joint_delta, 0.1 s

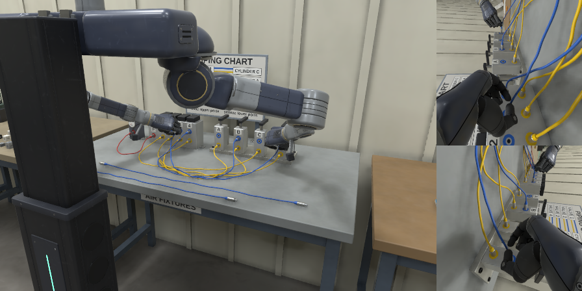R joints 51 75 -108 55 -23 35 29, 671 -286 930, 77 0 -64, 0 100 0, 0, tips 18 35 106, 18 57 108, 6 44 74, -10 40 66, -21 39 60. L joints 47 71 -108 58 -10 30 24, 670 192 930, 76 -13 -63, 0 98 -21, 0, tips 18 -36 106, 19 -56 108, 6 -44 74, -10 -40 66, -21 -39 59. Torso joints 647. Base. Camera -538 -563 1366, 86 39 -33, 41 -91 0

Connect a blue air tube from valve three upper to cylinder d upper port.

R496500501494501503500499t500503500i501495500m500500500r500500500l500500500 L496501501495501503501500t500498500i500505500m500500500r500500500l500500500
